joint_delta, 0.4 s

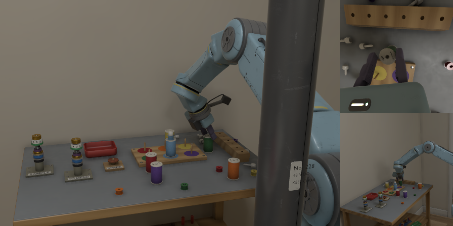R joints 3 58 12 70 -67 67 -91, 726 -57 862, 13 -49 -86, -97 -25 0, 40. Torso joints 495. Base. Camera -416 413 1297, 92 -27 -28, -28 -96 0

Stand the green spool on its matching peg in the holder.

R498519496500497480522500
